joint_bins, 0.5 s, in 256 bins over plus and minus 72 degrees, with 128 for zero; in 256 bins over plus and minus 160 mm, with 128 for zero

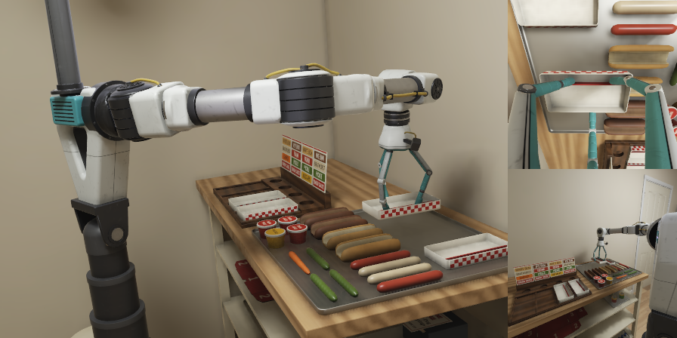R joints 100 75 -104 74 -83 83 58, 527 -527 95, 4 6 -100, -52 85 3, 84, tips 0 -47 199, 41 23 199, -44 26 200. Torso joints 389. Base. Camera -560 -1188 504, 66 71 -23, 71 -69 -10

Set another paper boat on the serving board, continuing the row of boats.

131 127 125 160 125 125 162 119 128 128 128 128 128 128 128 128 128 127 128 128 128
